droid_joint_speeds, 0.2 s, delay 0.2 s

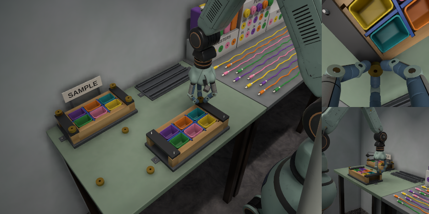R joints 5 22 119 1 30 -28, 396 -38 861, 0 -1 -100, 92 38 -1, 18, tips 0 -17 145, 15 9 146, -14 8 146. Torso joints 251. Base. Camera -93 534 1496, 59 -46 -67, -65 -76 -5

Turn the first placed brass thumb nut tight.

[0.01, -0.01, 0.03, 0.00, -0.05, 2.06, 0.84, 0.000, 0.000, 0.000, 0.000, 0.000, 0.000, 0.000, 0.000, 0.000, 0.000, 0.000, 0.000, 0.00]
